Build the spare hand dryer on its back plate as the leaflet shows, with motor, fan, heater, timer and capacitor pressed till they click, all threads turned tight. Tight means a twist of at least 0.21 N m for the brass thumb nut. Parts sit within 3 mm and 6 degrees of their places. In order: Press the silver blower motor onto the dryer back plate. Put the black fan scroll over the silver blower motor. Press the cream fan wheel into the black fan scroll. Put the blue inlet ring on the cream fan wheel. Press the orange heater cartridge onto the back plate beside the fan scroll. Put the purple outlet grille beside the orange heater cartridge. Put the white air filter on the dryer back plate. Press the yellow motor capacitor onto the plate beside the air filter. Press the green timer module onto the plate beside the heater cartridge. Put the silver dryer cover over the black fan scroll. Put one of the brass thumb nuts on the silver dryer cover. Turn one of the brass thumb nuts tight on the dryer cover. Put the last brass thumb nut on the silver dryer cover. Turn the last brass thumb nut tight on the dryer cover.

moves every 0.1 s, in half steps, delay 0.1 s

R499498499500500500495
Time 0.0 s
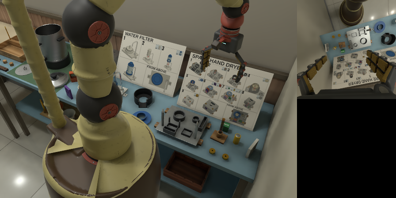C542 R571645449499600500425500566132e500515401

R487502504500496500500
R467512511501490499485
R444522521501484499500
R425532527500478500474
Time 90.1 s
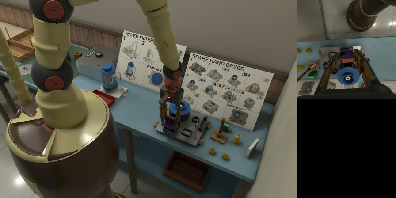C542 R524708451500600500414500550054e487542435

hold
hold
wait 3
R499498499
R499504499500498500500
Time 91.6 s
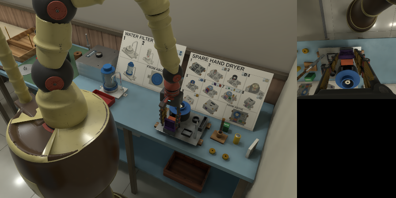C542 R524712451499600500413499549054e489545436

R497508500
R497510500
R499510499
R499508499
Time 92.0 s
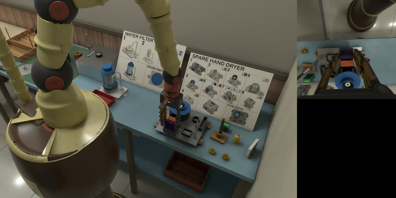C542 R524715451499600500413499549054e491548437

R497508500
R497508500
R497496500
hold
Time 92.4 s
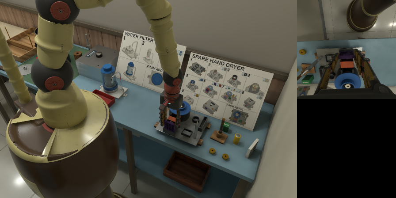C542 R524716451499600500413499549054e492548437

hold
hold
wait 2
R499498499500500500510
R499498499500500500506
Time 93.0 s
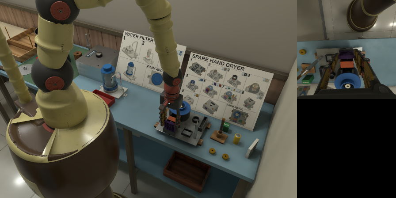C542 R524716451500600500413499549054e492548437

hold
hold
hold
hold
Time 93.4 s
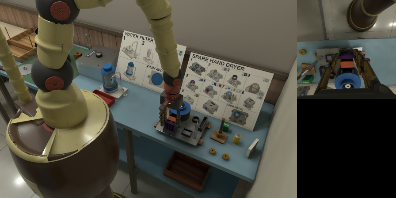C542 R524716451499600500413499549060e492548437

hold
hold
R497470500
R499444499499500499503
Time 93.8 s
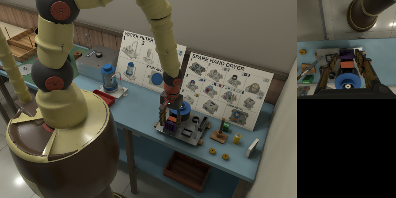C542 R524716451499600500413499549061e492548437

R506432495500506497500
R511438488501516499508
R525452483501526499500
R534472478500534500514
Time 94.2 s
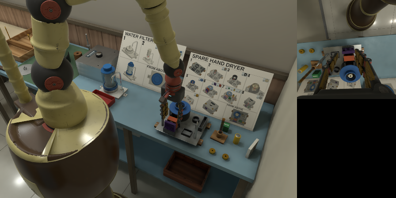C542 R526703449501600501417500555063e485539434

R540480475500538500500
R540480475500538497507
R537480475502536496500
R537480475502536496508
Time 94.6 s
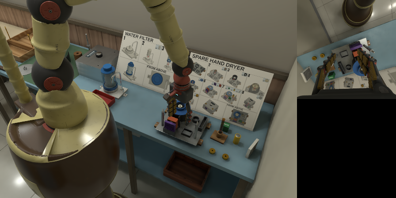C542 R536699444503600501437501578080e486537428

R537478475501538499500
R537478475501538499509
R537480475500538497500
R540482475500538497507
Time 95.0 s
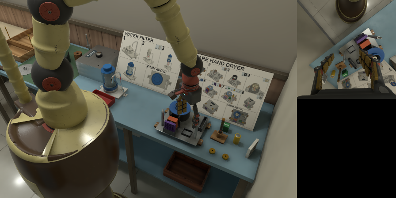C542 R545695438504600501462500593092e488537425

R544482477500536497500
R551484479500536497500
R559488479500538497500
R568490483500538497500
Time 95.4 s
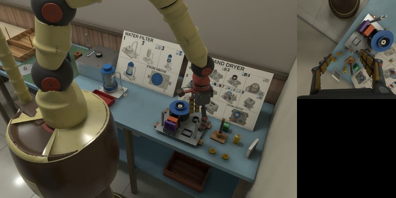C542 R556692434506600500489500599096e492538422

R576492483499536496500
R582494483499536496500
R583496485499538496500
R586496485499538496500
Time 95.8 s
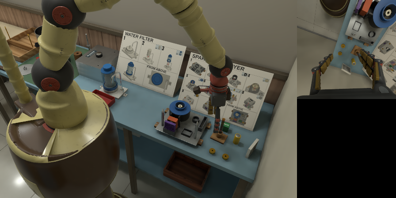C542 R572692431507600498514501599096e497542422

R586496485499536496500
R586494485499536496500
R584496486499536496500
R584496486499538496500
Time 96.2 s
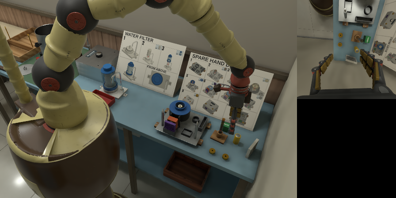C542 R591692428508600495540501591096e507551421

R582500486499536496500
R579504486497534494500
R564522488499528496500
R546542491500520494500
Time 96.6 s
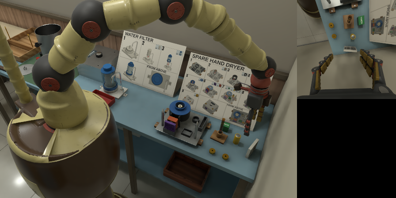C542 R611694425507599492565501576096e519565421

R524564494500512497500
R509572498
R497570500500500497500
R494556500
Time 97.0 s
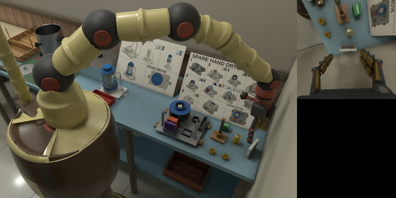C542 R615709424507599491569501572096e524578421

R494536500
R494522500
R497508500
hold
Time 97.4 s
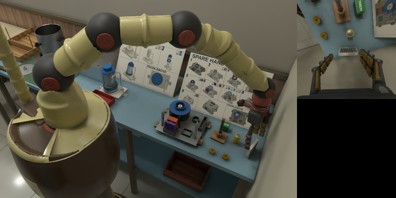C542 R614716424508599491569501572096e525582421

hold
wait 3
R500500500
R503502500500502500500
R506504500
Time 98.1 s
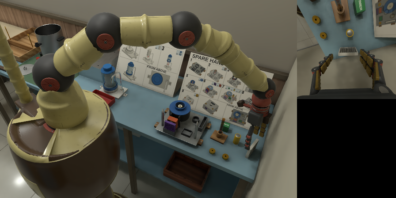C542 R615716424509599491569500572096e525582421

R506504500500502497500
R504504499500502497500
R501504499500502500500
R499506499
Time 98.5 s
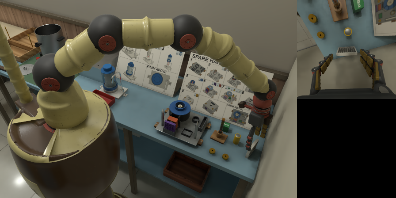C542 R617718424509599491570500571096e526585421

R497508500
R497506500
R497506500
R497508500
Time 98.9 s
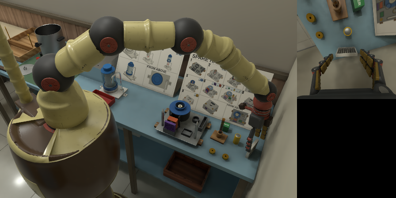C542 R617720424508599491571500571096e527587421

R497508500
R497508500
R496506501
R496504501
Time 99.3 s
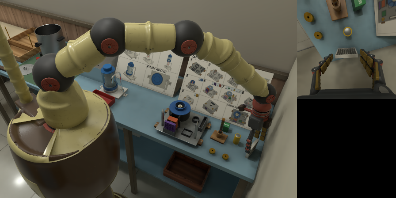C542 R617723424508599491571500571096e528590421

R497500500
R496498498
hold
R497496500500500500472
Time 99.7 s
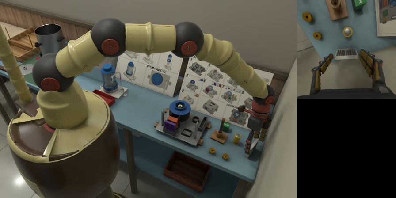C542 R617724424509599491571500571096e528590421

R497496500
hold
hold
hold
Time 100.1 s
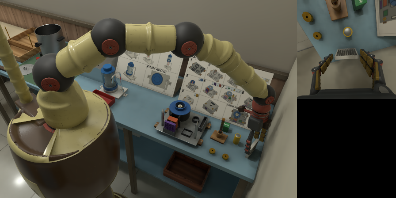C542 R617724424508599491571500571095e528590421

hold
hold
hold
hold
